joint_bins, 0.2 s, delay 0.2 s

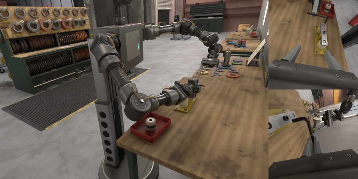R joints 45 30 -69 99 -15 3 142, 544 33 175, 30 94 -15, 5 14 99, 8. L joints 98 36 -124 73 -37 55 -143, 580 225 187, -22 -67 -71, -95 31 0, 80. Torso joints 860. Base. Camera 577 -1005 592, -38 83 -40, 92 39 -7

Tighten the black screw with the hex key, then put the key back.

144 137 125 131 99 120 145 0 128 128 128 128 128 128 128 185 128 128 128 128
